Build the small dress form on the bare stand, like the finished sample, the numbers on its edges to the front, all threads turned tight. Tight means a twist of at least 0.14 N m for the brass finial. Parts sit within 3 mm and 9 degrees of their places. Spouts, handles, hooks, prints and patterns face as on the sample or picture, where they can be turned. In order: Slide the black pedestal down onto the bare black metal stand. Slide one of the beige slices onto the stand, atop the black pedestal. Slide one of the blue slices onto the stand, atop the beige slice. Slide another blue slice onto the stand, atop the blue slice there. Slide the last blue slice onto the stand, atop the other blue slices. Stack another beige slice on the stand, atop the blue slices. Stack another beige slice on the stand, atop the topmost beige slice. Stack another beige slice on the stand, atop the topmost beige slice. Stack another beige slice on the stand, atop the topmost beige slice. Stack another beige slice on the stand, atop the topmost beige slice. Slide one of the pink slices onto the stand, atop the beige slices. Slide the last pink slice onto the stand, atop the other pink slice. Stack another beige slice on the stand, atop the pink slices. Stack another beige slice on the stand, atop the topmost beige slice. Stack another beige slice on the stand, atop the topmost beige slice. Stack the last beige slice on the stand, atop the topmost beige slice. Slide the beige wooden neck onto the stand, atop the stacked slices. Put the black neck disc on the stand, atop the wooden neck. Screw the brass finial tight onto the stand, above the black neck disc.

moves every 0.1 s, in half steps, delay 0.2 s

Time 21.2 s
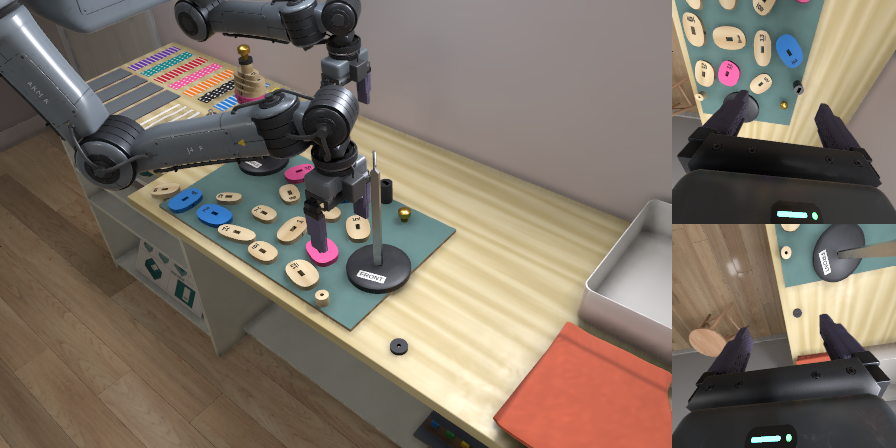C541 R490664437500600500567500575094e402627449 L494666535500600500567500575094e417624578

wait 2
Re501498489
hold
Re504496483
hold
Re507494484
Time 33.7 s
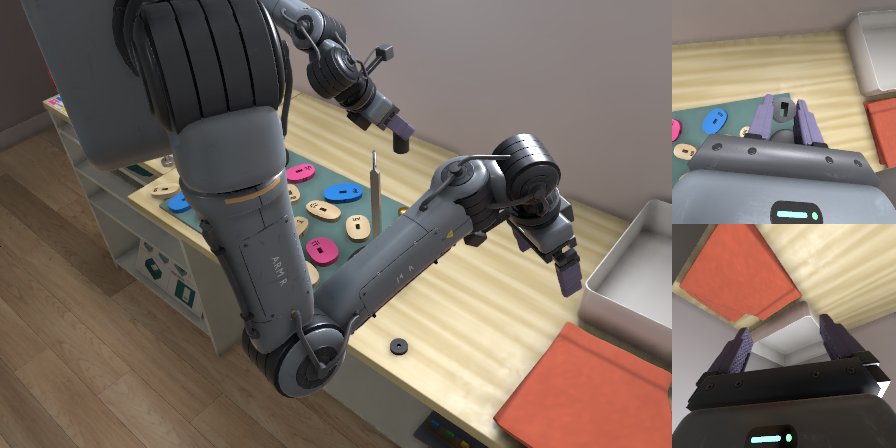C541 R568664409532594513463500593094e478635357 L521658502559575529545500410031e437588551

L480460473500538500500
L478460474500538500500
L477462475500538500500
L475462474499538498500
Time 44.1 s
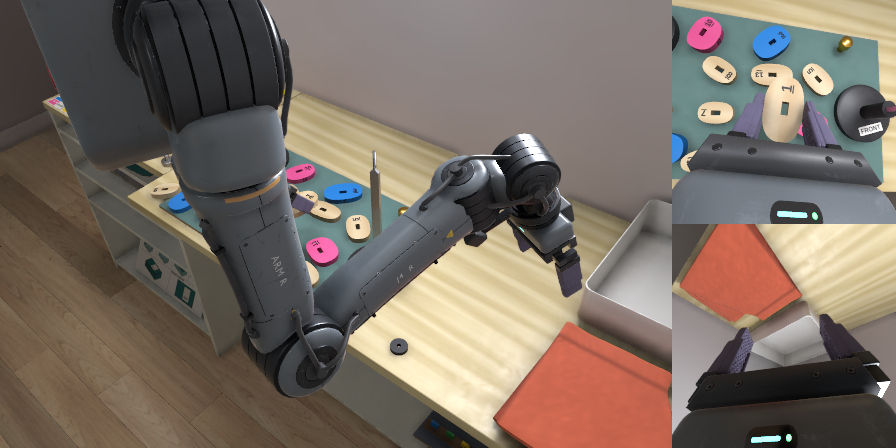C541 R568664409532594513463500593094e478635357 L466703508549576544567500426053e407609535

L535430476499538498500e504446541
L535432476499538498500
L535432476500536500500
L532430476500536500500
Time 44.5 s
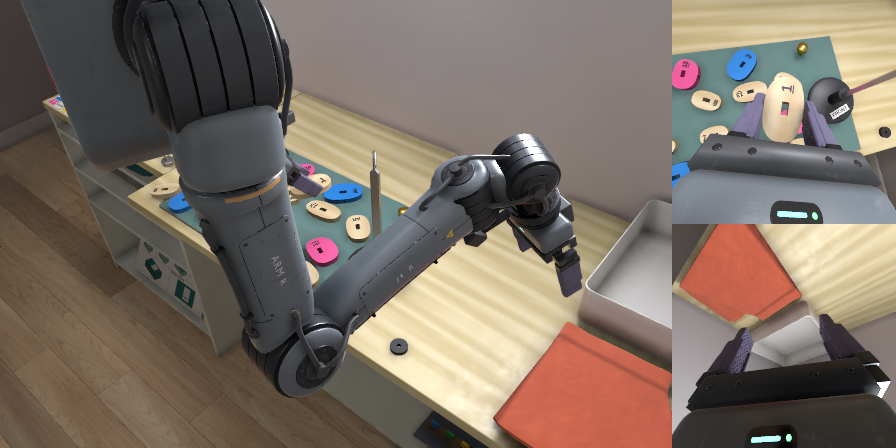C541 R568664409532594513463500593094e478635357 L474687503559576528543500410053e407598544

L535430476499538498500
L533430477499538498500
L532430476500538500500
L532430476500538500500
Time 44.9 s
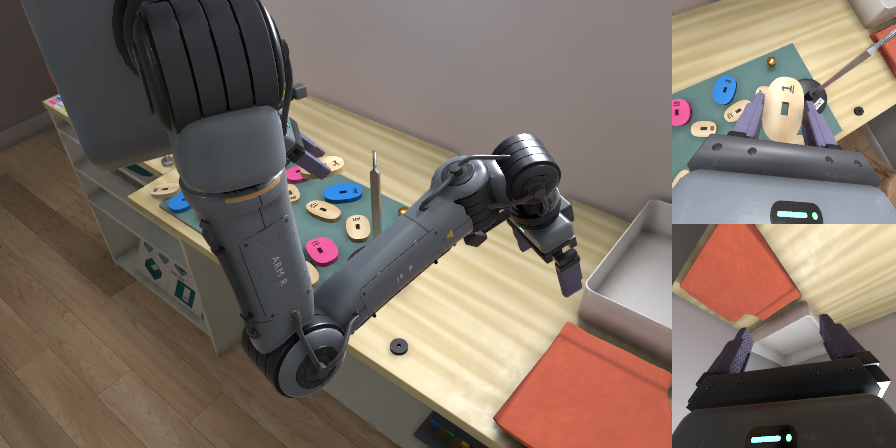C541 R568664409532594513463500593094e478635357 L482672498565576511516500401053e406585552

L532432476498536501500
L532434473498536501500
L541444468500536500500
L550458463500532500500
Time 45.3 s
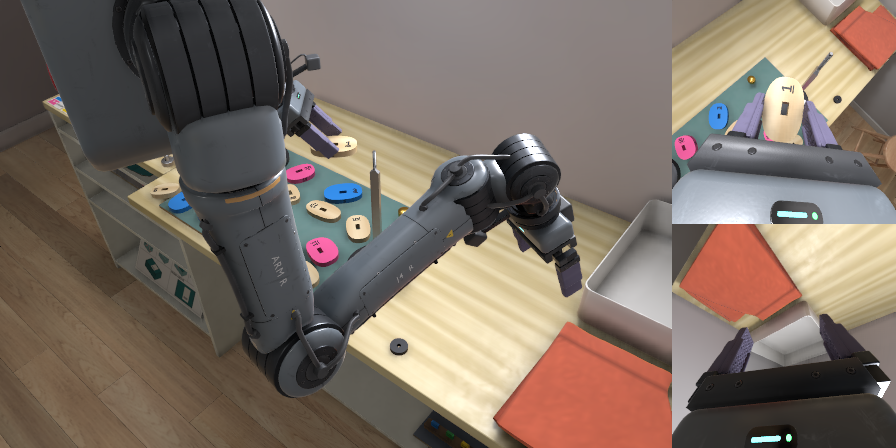C541 R568664410532594513463500593094e478635357 L489657492565576492488500401053e404570556

L556480458498526501500
L558498457498520501500
L547506463500512500500
L532506473500508500500e548522498
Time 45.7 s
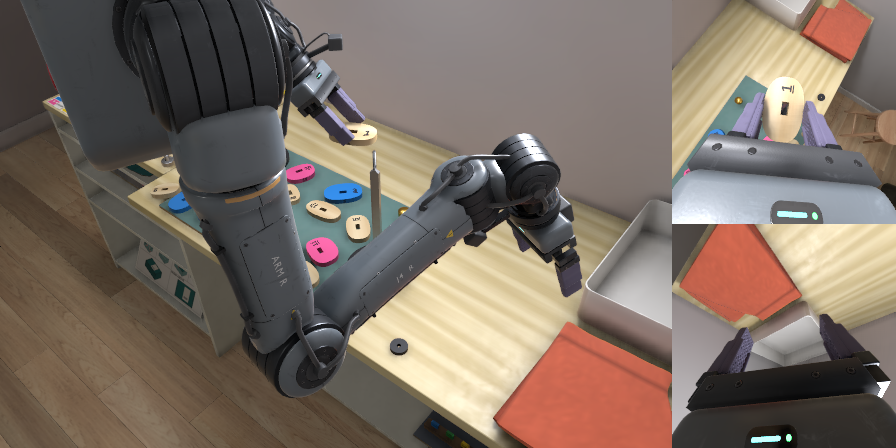C541 R568664410532594513463500593094e478635357 L499647484561576477465500406053e410568558

L518504487
hold
hold
hold
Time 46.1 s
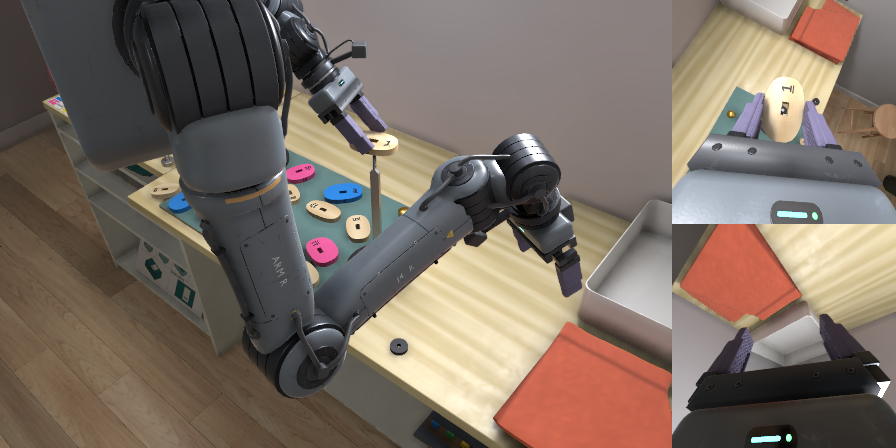C541 R568663409532594513463500593094e478635357 L507648478559576473458500409053e421574558

L500510500
L497522500
L497532500
L500540500
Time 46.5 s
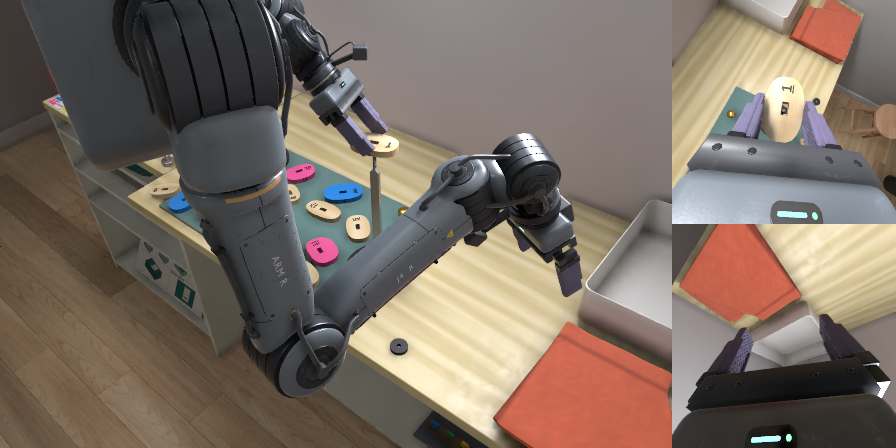C541 R568664410532594513463500593094e478635357 L507650479559576473458500409053e421574557

L500548500
L500554500
L500550500
L500546500
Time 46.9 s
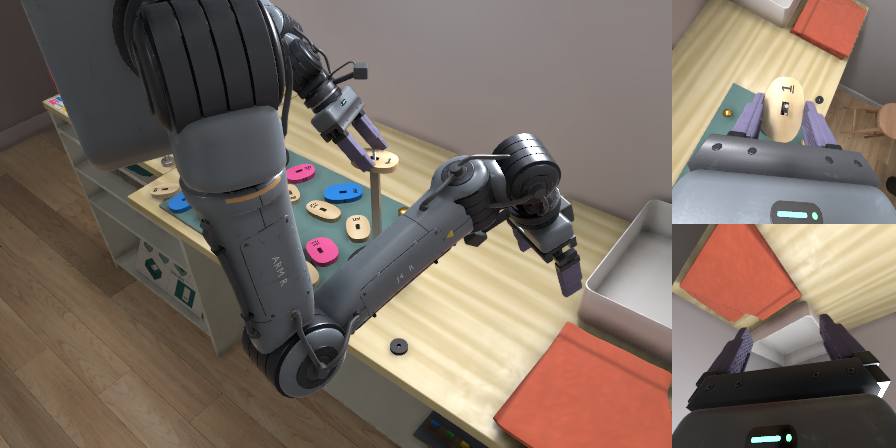C541 R568664409532594513463500593094e478635357 L507659478559576473458500409053e421579556

L499562498
L498582501
L500594500
L500598500
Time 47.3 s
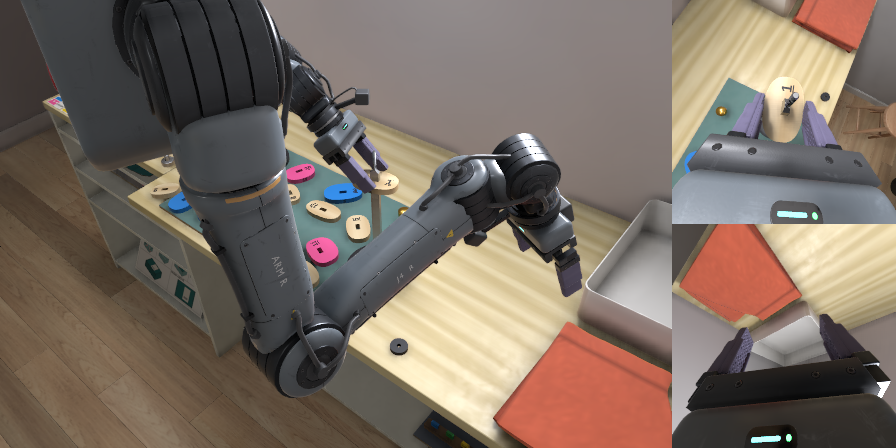C541 R568664410532594513463500593094e478635357 L507673478559576473458500409053e423585554

L500598500e524548472
L498598501e524546469
L498590501e520544468
L497578500
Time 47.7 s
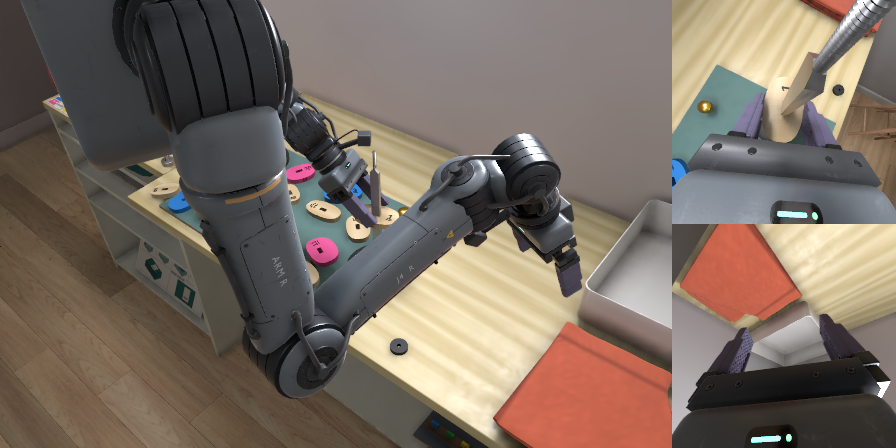C541 R568664409532594513463500593094e478635357 L507694478560576473458500409053e427596548

L500554500
L500530500
L500512500
hold
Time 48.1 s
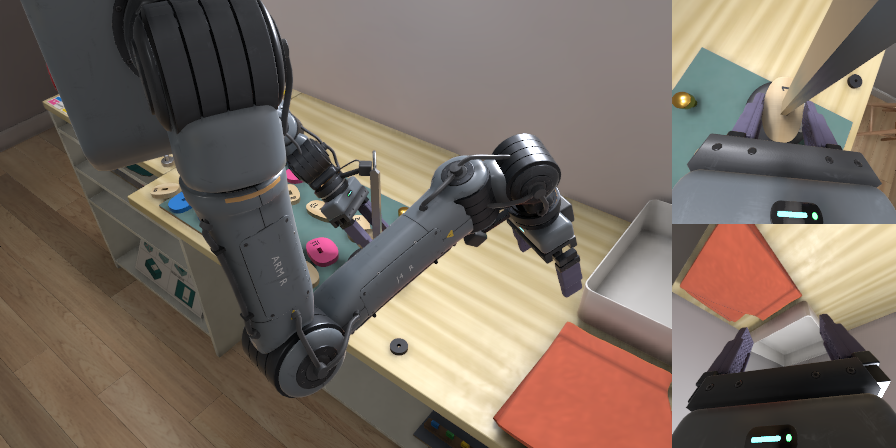C541 R568664409532594513463500593094e478635357 L507709478560576473458500409053e430604541

hold
L498502501500500500510
L498502501500500500508
hold
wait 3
